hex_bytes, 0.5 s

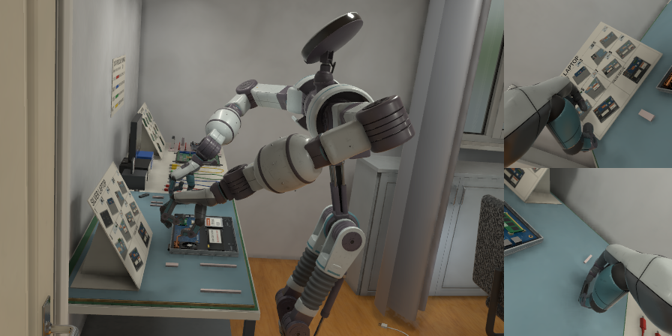R -238 714 2096, -1 100 1, -93 -1 -35, 17, tips 21 33 154, 23 85 155, 9 54 84. L -169 584 1402, -35 91 -21, 92 30 -24, 16, tips 24 -32 133, 26 -84 135, 9 -54 93. Base. Camera 751, 3 25 97, 99 -11 0

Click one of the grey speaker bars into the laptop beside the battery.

806805790800800800FB880080080080080080080080D7D2800800800800800800DB2800800800800800800800800800800800800
